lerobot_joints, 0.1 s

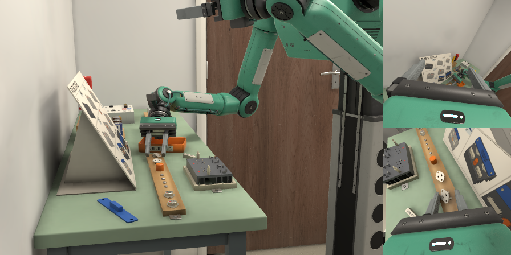R joints 5 18 -9 98 -124 67 -52, 565 -168 29, 38 65 -66, 86 -51 0, 38. L joints 30 37 -5 105 -72 64 -34, 611 223 432, 34 -94 -7, -92 -35 18, 110. Torso joints 801. Base. Camera 1066 1077 388, -44 -87 -21, -89 45 -1
{"right_j1.pos": 4.8, "right_j2.pos": 17.8, "right_j3.pos": -9.1, "right_j4.pos": 98.3, "right_j5.pos": -123.9, "right_j6.pos": 67.5, "right_j7.pos": -52.4, "right_grip.pos": 35, "left_j1.pos": 29.6, "left_j2.pos": 37.4, "left_j3.pos": -5.3, "left_j4.pos": 105.5, "left_j5.pos": -71.7, "left_j6.pos": 64.3, "left_j7.pos": -34.2, "left_grip.pos": 100, "t1.pos": 800.9, "forward.pos": 0.0, "left.pos": 0.0, "turn_left.pos": 0.0}

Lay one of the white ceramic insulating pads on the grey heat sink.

{"right_j1.pos": 5.4, "right_j2.pos": 17.9, "right_j3.pos": -9.2, "right_j4.pos": 97.6, "right_j5.pos": -123.8, "right_j6.pos": 67.5, "right_j7.pos": -52.5, "right_grip.pos": 35, "left_j1.pos": 29.6, "left_j2.pos": 37.4, "left_j3.pos": -5.3, "left_j4.pos": 105.3, "left_j5.pos": -71.7, "left_j6.pos": 64.4, "left_j7.pos": -34.2, "left_grip.pos": 100, "t1.pos": 800.8, "forward.pos": -0.1, "left.pos": 0.2, "turn_left.pos": 0.0}
